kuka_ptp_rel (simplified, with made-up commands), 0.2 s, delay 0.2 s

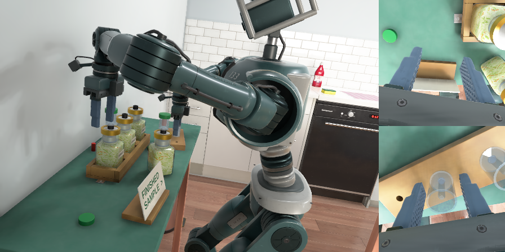R joints 96 79 -110 132 -99 79 -127, 317 -309 48, 0 0 -100, -1 -100 0, 46. L joints 115 42 -102 103 -73 89 -135, 453 175 217, 4 -1 -100, -23 -97 0, 52. Torso joints 363. Base. Camera 145 936 485, 9 -95 -31, -98 -13 11

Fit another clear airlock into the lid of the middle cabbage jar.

R: GRIP(24.0)
L: PTP_REL {A1 -2.74, A2 6.03, A3 -1.94, A4 1.68, A5 -3.34, A6 -1.56, A7 -0.99}
